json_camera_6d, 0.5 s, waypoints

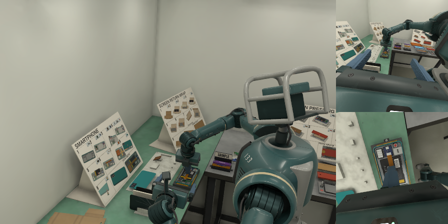R 99 291 1744, 5 78 62, 94 17 -29, 0. L 33 248 1250, 26 -24 93, 95 25 -20, 110. Base. Camera 936, 6 -93 -36
{"right": {"position": [0.099, 0.291, 1.744], "rotation": [0.328, -0.596, 0.732, 0.943, 0.168, -0.286], "gripper": 0.000}, "left": {"position": [0.033, 0.248, 1.250], "rotation": [0.180, -0.939, -0.294, 0.948, 0.245, -0.204], "gripper": 0.110}, "base": [0.000, 0.000, 0.000]}

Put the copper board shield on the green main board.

{"right": {"position": [0.077, 0.255, 1.757], "rotation": [0.103, -0.602, 0.792, 0.995, 0.062, -0.083], "gripper": 0.045}, "left": {"position": [0.032, 0.248, 1.251], "rotation": [0.178, -0.940, -0.292, 0.948, 0.244, -0.205], "gripper": 0.110}, "base": [0.000, 0.000, 0.001]}
